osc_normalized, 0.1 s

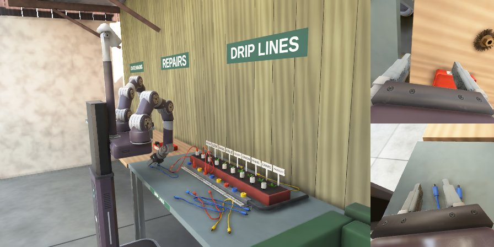R 216 103 35, -28 74 -61, 94 34 -2, 47. L 323 434 155, 0 0 -100, 0 100 0, 94. Base. Camera -421 -1693 636, 45 88 -17, 89 -46 -4

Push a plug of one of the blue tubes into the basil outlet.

[0.000, 0.000, 0.000, 0.000, 0.000, 0.000, 0.00, 0.000, 0.000, 0.000, 0.000, 0.000, 0.000, -1.00, 0.000, 0.000, 0.000]
